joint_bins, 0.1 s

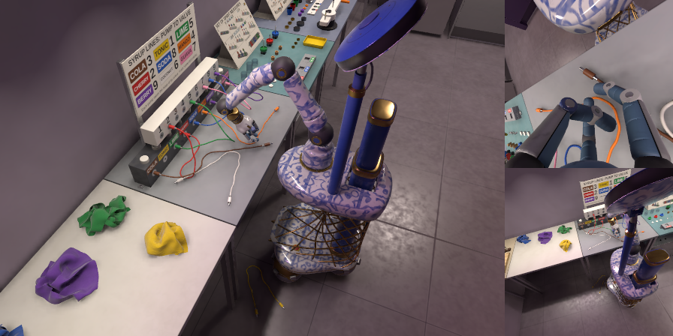R joints 5 28 17 109 -20 79 -9, 366 -12 927, -49 -32 -81, 69 43 -59, 26, tips 0 28 103, 15 9 146, -15 9 147. Torso joints 497. Base. Camera -143 1226 2169, 27 -62 -74, -92 -39 -1

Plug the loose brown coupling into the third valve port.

127 129 128 133 125 122 129 46 128 128 128 128 128 128 128 128 128 128 128 128 128
